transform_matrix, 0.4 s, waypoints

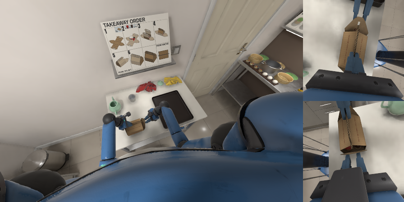R 407 -42 81, -8 67 -74, 99 13 0, 20. L 390 93 113, 5 -42 -91, -99 -13 0, 3. Base. Camera 97 -15 906, 51 -12 -85, -23 -97 0
right matrix: -0.096 0.992 -0.083 0.407 0.735 0.127 0.666 -0.042 0.671 0.003 -0.742 0.081; gripper: 0.020
left matrix: 0.118 -0.992 0.053 0.390 -0.900 -0.130 -0.417 0.093 0.420 0.001 -0.907 0.113; gripper: 0.003
base: 0.000 0.000 0.000

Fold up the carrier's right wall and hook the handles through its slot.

right matrix: -0.094 0.992 -0.086 0.406 0.739 0.128 0.661 -0.035 0.667 -0.002 -0.745 0.082
left matrix: 0.118 -0.992 0.054 0.390 -0.899 -0.130 -0.417 0.092 0.421 0.000 -0.907 0.114; gripper: 0.000
